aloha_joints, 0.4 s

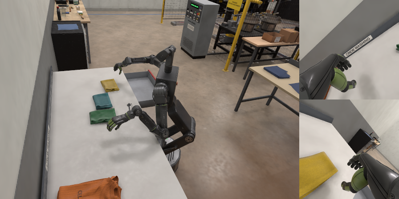R joints 72 57 -70 104 35 -80 75, 578 -334 951, 20 -8 -98, 86 -46 21, 56, tips 15 12 124, 21 82 125, 4 82 125, -13 83 122, -28 85 110. L joints -17 29 52 139 28 -80 17, 326 517 961, 35 23 -91, -75 -51 -42, 43, tips 15 -18 124, 21 -76 125, 4 -76 125, -12 -76 121, -28 -79 109. Torso joints 385. Base. Camera -70 1535 2001, 12 -81 -58, -98 -20 8
[-0.295, 0.504, 0.916, 2.423, 0.496, -1.401, 0.301, 0.45, 0.015, -0.018, 0.124, 0.021, -0.076, 0.125, 0.004, -0.076, 0.125, -0.012, -0.076, 0.121, -0.028, -0.079, 0.109, 1.248, 0.993, -1.222, 1.810, 0.608, -1.403, 1.300, 0.58, 0.015, 0.012, 0.124, 0.021, 0.082, 0.125, 0.004, 0.082, 0.125, -0.013, 0.083, 0.122, -0.028, 0.085, 0.110, 0.385, 0.000, 0.000, 0.000]

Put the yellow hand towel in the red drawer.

[-0.295, 0.505, 0.916, 2.423, 0.496, -1.401, 0.301, 0.45, 0.015, -0.018, 0.124, 0.021, -0.075, 0.125, 0.004, -0.076, 0.125, -0.012, -0.076, 0.121, -0.027, -0.078, 0.109, 1.340, 0.785, -1.237, 1.482, 0.726, -1.521, 1.288, 0.62, 0.015, 0.010, 0.124, 0.021, 0.084, 0.125, 0.004, 0.084, 0.125, -0.013, 0.084, 0.122, -0.027, 0.086, 0.110, 0.385, 0.000, 0.000, 0.000]
